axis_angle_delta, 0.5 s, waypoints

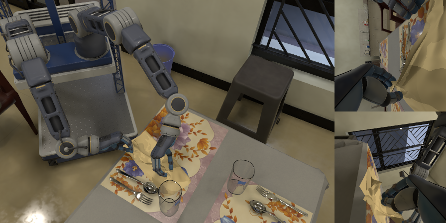R 773 193 41, 32 63 -70, -30 77 56, 0, tips 12 35 104, 18 42 106, 3 41 105, -11 42 102. L 911 291 82, 59 15 -80, -36 93 -9, 22, tips 13 -22 105, 17 -56 105, 3 -57 105, -10 -57 102. Camera 1345 150 937, -60 19 -77, 28 96 2

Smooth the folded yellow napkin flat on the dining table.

right position: 0.0 0.0 0.0; thumb: 0.0 0.4 -0.1; index: 0.0 -0.3 -0.1; middle: 0.0 0.0 -0.1; ring: 0.0 0.1 0.0
left position: 0.8 0.8 -1.8; rotation: -0.93 -0.36 0.00 8.1; gripper: 3.6; thumb: 0.0 0.7 0.0; index: 0.0 -0.7 0.0; middle: 0.0 -0.7 0.0; ring: 0.0 -0.7 0.0
